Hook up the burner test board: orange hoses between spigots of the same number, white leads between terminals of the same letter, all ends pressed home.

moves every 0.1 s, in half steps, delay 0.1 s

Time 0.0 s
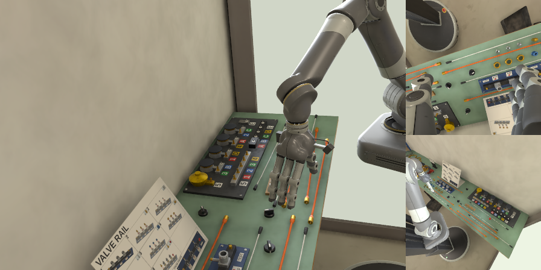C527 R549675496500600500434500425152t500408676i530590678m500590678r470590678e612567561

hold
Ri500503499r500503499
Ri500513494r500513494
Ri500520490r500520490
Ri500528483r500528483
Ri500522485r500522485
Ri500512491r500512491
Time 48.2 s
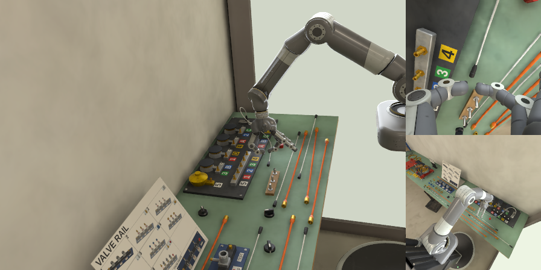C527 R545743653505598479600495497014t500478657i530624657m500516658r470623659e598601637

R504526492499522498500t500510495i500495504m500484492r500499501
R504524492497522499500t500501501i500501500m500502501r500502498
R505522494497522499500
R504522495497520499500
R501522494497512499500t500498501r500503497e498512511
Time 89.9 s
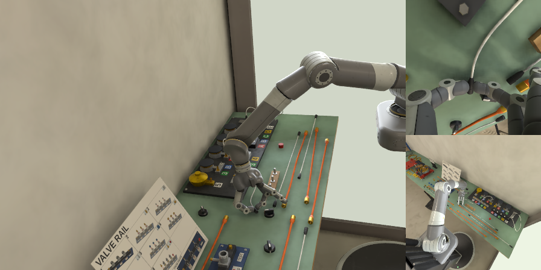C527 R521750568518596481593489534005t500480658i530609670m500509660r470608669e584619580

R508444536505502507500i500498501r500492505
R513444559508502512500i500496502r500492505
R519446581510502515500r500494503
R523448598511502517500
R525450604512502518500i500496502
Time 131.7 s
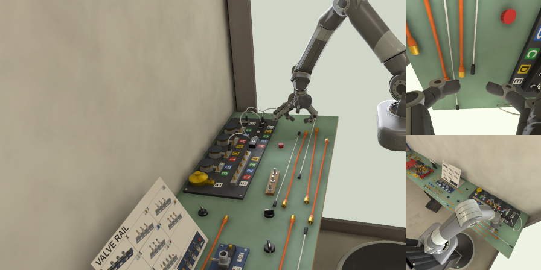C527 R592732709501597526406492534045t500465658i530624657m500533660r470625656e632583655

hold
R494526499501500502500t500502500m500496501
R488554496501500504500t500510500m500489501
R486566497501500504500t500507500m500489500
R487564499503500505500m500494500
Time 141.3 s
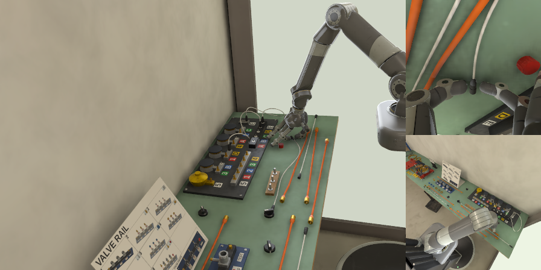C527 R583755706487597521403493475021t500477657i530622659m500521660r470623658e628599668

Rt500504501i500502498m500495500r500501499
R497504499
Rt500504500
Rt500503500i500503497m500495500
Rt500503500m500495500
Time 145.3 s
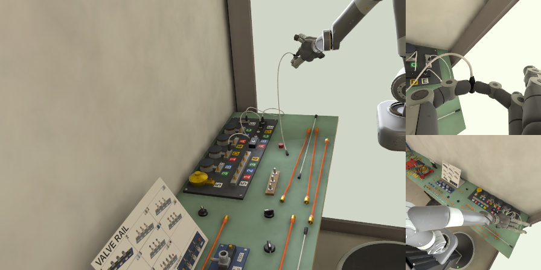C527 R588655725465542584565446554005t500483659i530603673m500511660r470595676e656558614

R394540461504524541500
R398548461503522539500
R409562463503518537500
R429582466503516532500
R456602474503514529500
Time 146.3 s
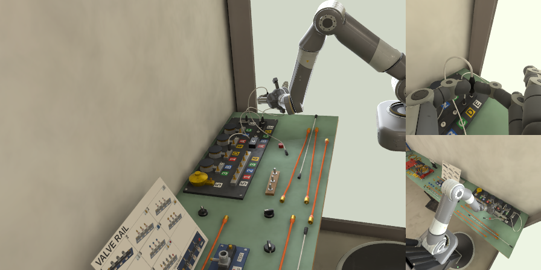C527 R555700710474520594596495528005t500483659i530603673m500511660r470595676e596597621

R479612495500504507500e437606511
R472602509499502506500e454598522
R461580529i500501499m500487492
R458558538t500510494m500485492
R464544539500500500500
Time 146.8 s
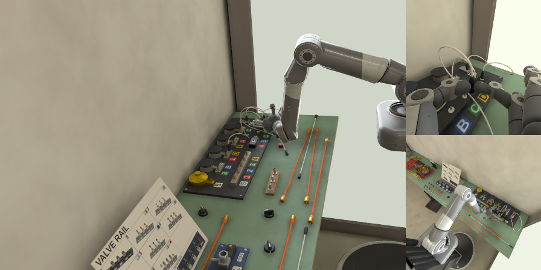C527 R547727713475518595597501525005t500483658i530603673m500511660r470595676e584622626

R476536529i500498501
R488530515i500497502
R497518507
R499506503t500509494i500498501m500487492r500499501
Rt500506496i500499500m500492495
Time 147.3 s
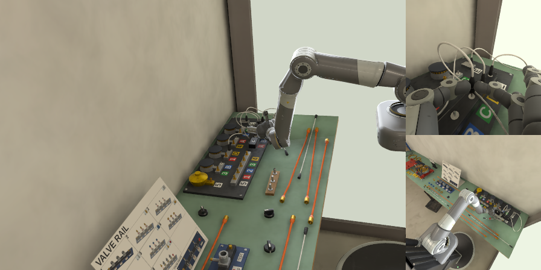C527 R542735718475518595597501525005t500483658i530601674m500511661r470595676e582630628

Rt500505497i500500499m500493496
Ri500499500
R501504502i500497501
R501512504503500501500i500496502
R500516507506500501500
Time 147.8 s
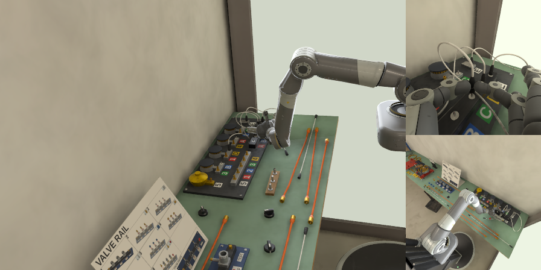C527 R543736718475518595597501525005t500483658i530598675m500511661r470594677e582632628

R497512507
R499506506
R501506504
R499506503
R500506500
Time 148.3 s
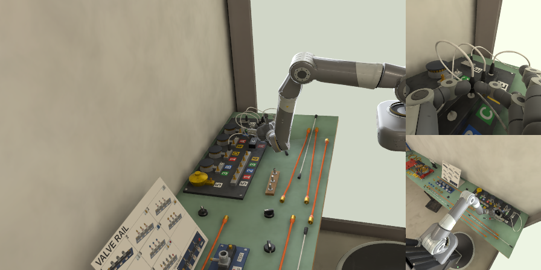C527 R542739720475515596597500525005t500483658i530596676m500511661r470594677e581635629

R500506500
R500508500
R500510500t500506497i500499500m500491495r500501500
R501508497t500507496m500489494
R501504497t500508496m500488493
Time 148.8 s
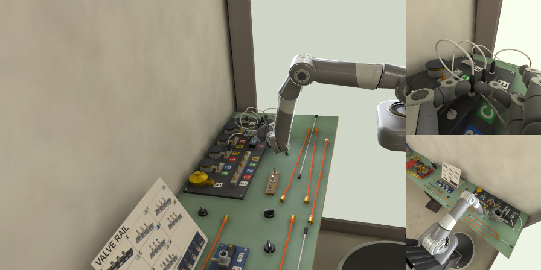C527 R542741720475515596597500525005t500483658i530595676m500511661r470595677e581637629

Rt500507496m500489494r500499500
R500502500t500505497i500499500m500492495
hold
Rt500506497m500491495
Rt500507496i500501500m500490494
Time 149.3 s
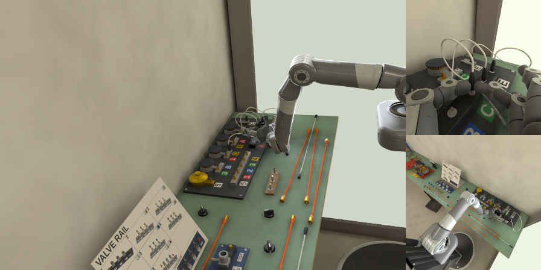C527 R542741720475515596597500525005t500483659i530594676m500511661r470594677e581637629

Rt500508496m500488493
Rt500509495m500486492r500501500
R501502497t500510494m500485491
R502502496m500484490
hold
R501504497t500511494
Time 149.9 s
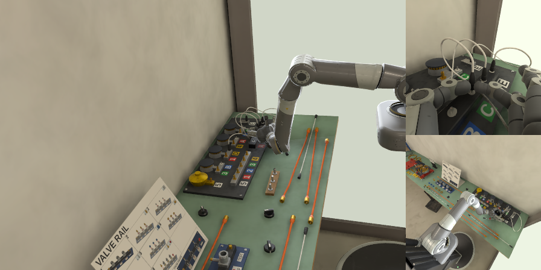C527 R542741719475515596597500525005t500483659i530595676m500511661r470595677e581637629

R502508499
R502508496
R502508496
R501510494
R501510497
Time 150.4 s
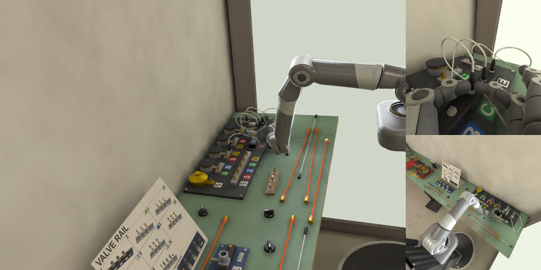C527 R542742719475515596597500525004t500483659i530595676m500511661r470595677e581638628

hold
hold
hold
hold
hold
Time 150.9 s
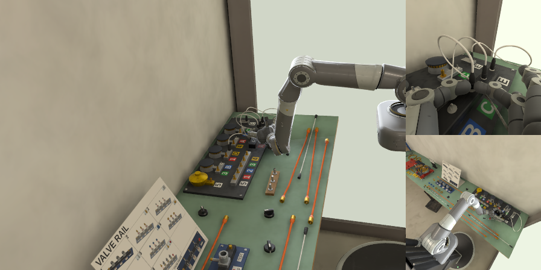C527 R542742719475515596597500525004t500483659i530595676m500511661r470595677e581638628

hold
R500502500
R500500500t500507495i500507497m500489493r500506496
Rt500500497i500519490m500500497r500517491
R500500500497498499500t500494499i500521487m500509499r500527483
R499496503489490495500t500493500i500516489m500511500r500523484
R499492503482482488500t500493500i500511491m500510501r500514489
R501492504478478486500t500496500i500510492r500505495
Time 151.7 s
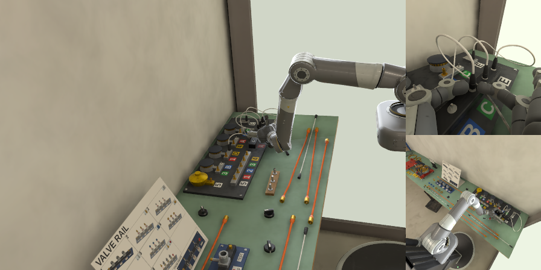C527 R542742719469523592595498532019t500478658i530617663m500520660r470621660e583632631

R499494506477476487500t500499500m500501500r500503497
R499494506475476485500e538434542
R501492504477478484500
R499492506478478486500
R499494506477476487500
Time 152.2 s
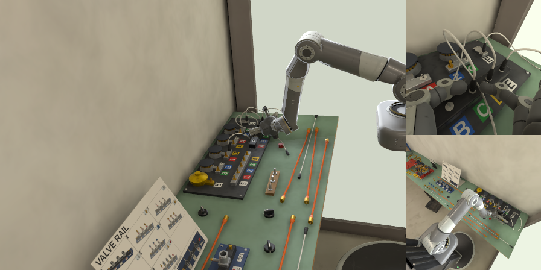C527 R541741720456547577585495552022t500476658i530625657m500521660r470624657e592616640

R499492506475476485500
R501492504475476485500
R499492506475478485500
R500492507478478486500
R498494504486486493500
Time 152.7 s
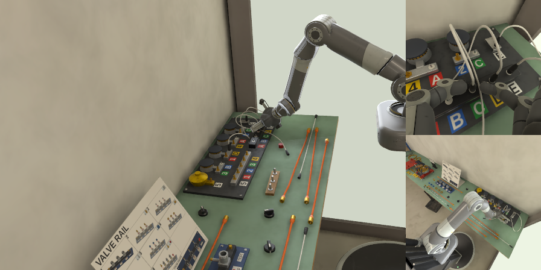C527 R541739721450567554571497570021t500476658i530625657m500521660r470624657e605604652

R499498503
hold
hold
R500498500502500503500t500505500m500496500
R501498497506500505500t500506500m500495500
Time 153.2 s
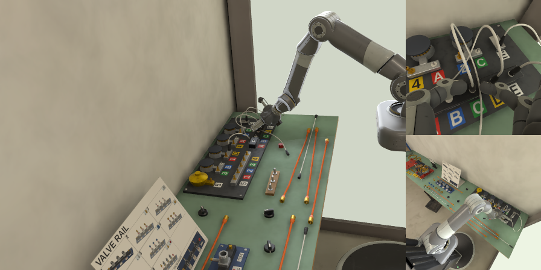C527 R541739721448568552570498571020t500477658i530625657m500521660r470624657e608604654

Rm500495500
Rt500504500m500495500
R501500502501500502500t500503500m500495500
Rt500503499m500495500
Rt500499499m500495500
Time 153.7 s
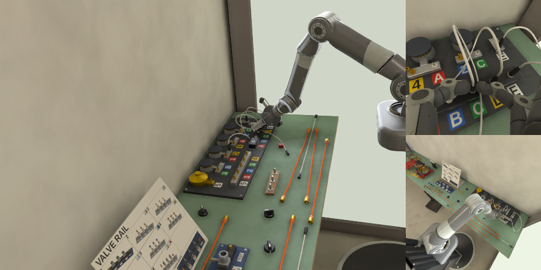C527 R541739721447566554570498572007t500483659i530625657m500514660r470624657e607604654

Rt500508494i500497502m500486491r500497502
Rt500518488i500494505m500472479r500493506
Rt500526481i500493506m500465468r500492506
Rt500524483i500492506m500465470r500492506
Rt500526482i500492506m500463468r500492506
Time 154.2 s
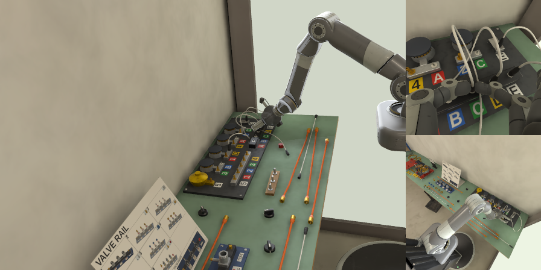C527 R541739721447566554570498572004t500484657i530617663m500512660r470616663e607604654

Rt500523485i500492506m500465472r500492505
Rt500520487i500492505m500469476r500492505
R500498500t500516490i500492505m500473481r500492505
R498488501t500513492i500492505m500477485r500492505
R497474502t500512493i500492505m500480487r500492505
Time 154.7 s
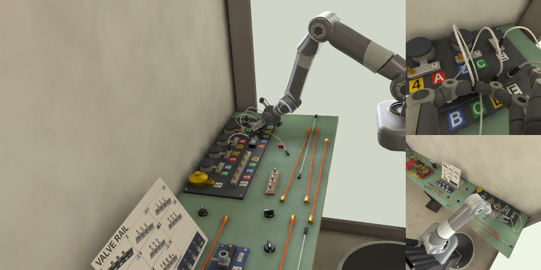C527 R541738721447566553570498571004t500485658i530605671m500512660r470604671e607604653

R491458508500498500500t500514491i500492505m500476483r500491504
R485456517498496497500t500517490i500495503m500473482r500491504
R468466541498494494500t500519487i500498501m500470478
R452482561497492492500t500520486i500500499m500468476r500498501
R445500572495490493500
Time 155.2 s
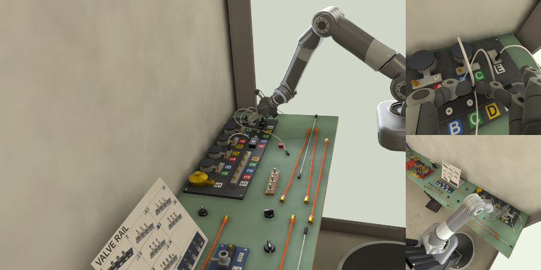C527 R534729729447569550567497575004t500485658i530598675m500512660r470594676e611601655

R446508570495490493500t500523484i500499500m500465472
R442518564501488497500t500525482i500496501m500462468
R442530564506482501500t500526481m500461466
R480546531
R497524507m500460465
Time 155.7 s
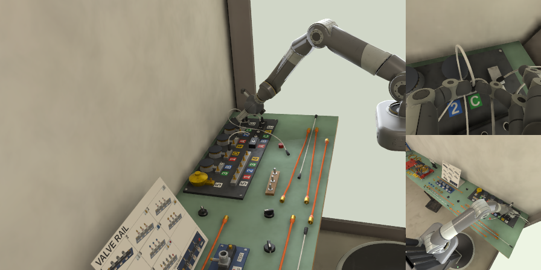C527 R523735743449572546563495578004t500485658i530594676m500513661r470595676e609614664

R499514496
R498510497
hold
hold
R499502498
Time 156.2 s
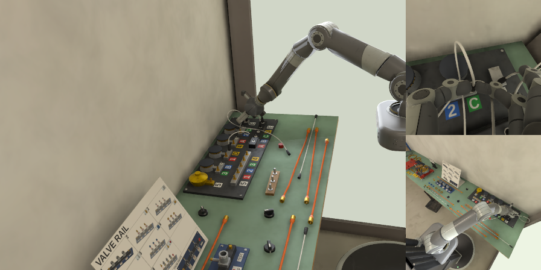C527 R523737742447572546562495578004t500485658i530595676m500513661r470595676e610616665

hold
hold
hold
hold
Rt500526480i500512494r500512494
Ri500515492r500516492
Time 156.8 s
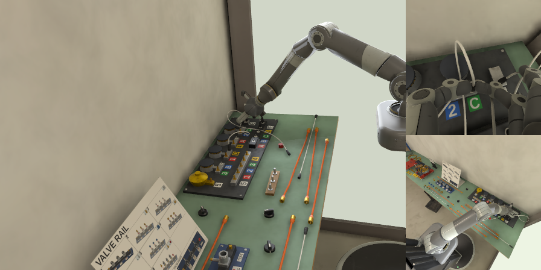C527 R523737742447572546562495579004t500485658i530597675m500513661r470597675e610616665

Ri500514493r500515492
Ri500508495
Ri500504498
hold
hold
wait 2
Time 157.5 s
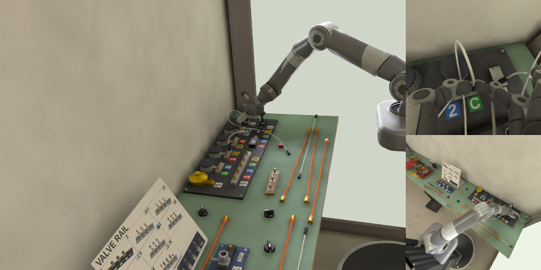C527 R522737742447572546562495579004t500485658i530612667m500513661r470612667e610616665

R500506500496508498500
R498512501493514497500
R496510498494510499500
R497508499
R501508502
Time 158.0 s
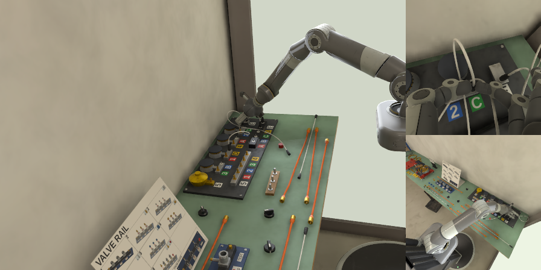C527 R522739743452574546567497574004t500485658i530612667m500513661r470612667e606618662

R500510500
R499510498
R501510497
R502512499
R500516500
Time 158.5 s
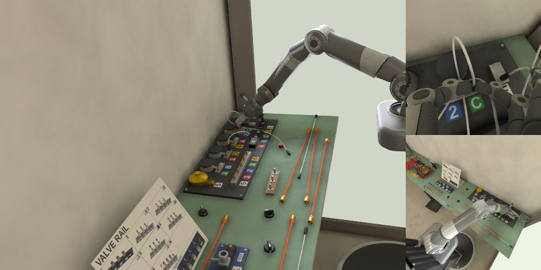C527 R522741743452574547567496574004t500485658i530612667m500513661r470613666e605619662

R500514500499502503500
hold
R501512497
hold
hold
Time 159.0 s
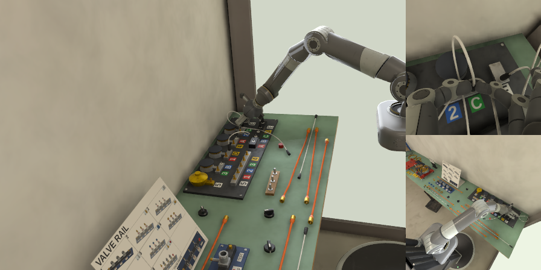C527 R522741743452574547567496574004t500485658i530612667m500513661r470613666e605619661

hold
R499512498
R501512497
hold
R501514497
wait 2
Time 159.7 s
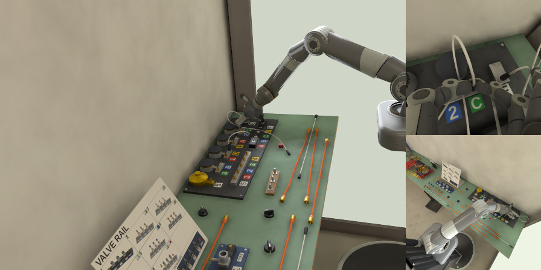C527 R522741743452574547567496574004t500486658i530612667m500513661r470613666e604620661

hold
R501506497
R501498497
R501492497
R499490498
R500490500
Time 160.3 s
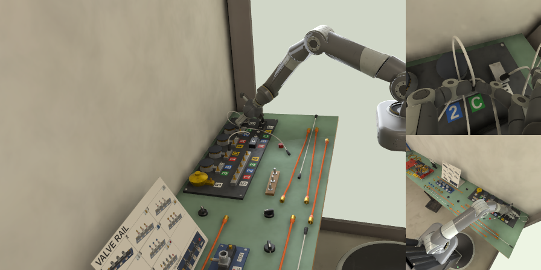C527 R522740742452574547567497574004t500485658i530612667m500513661r470613667e605618661

R500492500
R499494498
hold
hold
hold
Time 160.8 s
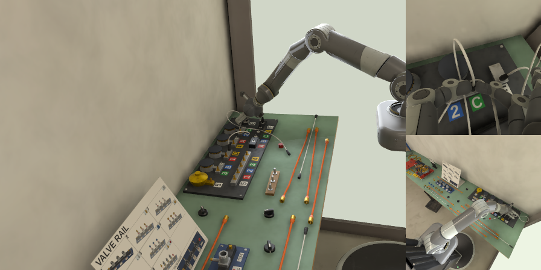C527 R522738742452574547567497574004t500485658i530612667m500513661r470612667e606617661

R501502502506500501500
R503504501508500502500
R502506499
R501506502
R501506502
